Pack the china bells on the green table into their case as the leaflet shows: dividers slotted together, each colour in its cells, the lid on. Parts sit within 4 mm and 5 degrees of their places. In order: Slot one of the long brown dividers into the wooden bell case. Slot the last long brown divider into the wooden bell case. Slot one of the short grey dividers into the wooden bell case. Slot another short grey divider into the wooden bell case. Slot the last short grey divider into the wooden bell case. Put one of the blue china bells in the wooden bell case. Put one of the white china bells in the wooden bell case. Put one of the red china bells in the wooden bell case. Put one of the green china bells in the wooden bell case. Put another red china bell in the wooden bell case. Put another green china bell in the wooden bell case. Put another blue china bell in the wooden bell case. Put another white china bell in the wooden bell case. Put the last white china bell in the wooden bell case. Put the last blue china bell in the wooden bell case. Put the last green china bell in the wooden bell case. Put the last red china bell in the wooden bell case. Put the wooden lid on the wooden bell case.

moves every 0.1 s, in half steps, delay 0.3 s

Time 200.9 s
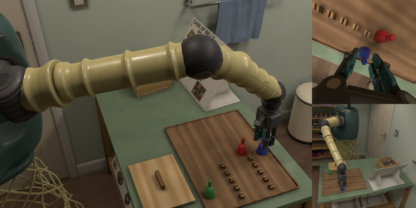C538 R593761519500600500453500588040e520627460

hold
hold
hold
hold
R500478500
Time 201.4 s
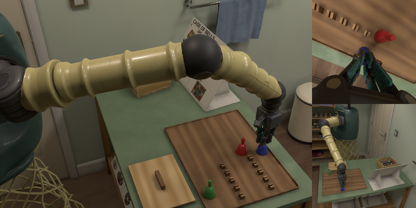C538 R593761519500600500453500588009e520628460

R498454500
R496422503
R493404506e484446475
R478402521
R459414539
R441436559
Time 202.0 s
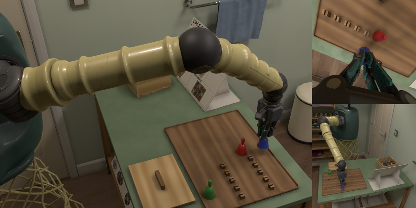C538 R592746519500600500453500588009e517618456

R429458570e483452526
R424478575e487464533
R422490578e489470543
R422498576
R420498578
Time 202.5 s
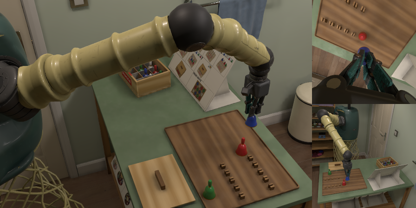C538 R577731534501600500453500588009e512604460

R420498578e485478554
R420496578e485480554
R422498576e483480557
R422498576e482480559
R420500578e481484563
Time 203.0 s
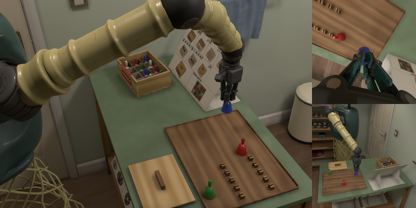C538 R558731553501600500453501588009e509598472

R420498576e479486564
R422498576
R422498576
R422500576e473490565
R422500576e472494563
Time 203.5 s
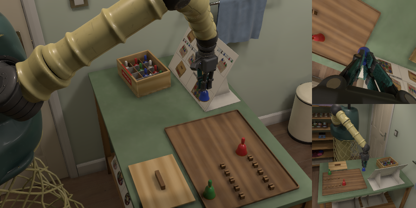C538 R537731573500600499453501588009e504593490

R422498576e471496565
R420498576e467496566
R420500578e465498567
R422500576e465500567
R422498576e463500565
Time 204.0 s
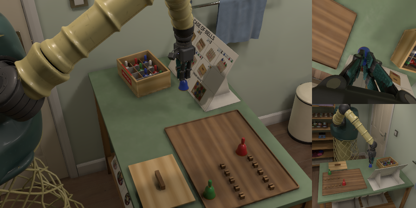C538 R516731594500600499453501588009e496590508

R422498576e460502564
R420500576e458506564
R420498576e458508562
R422498576
R422500576
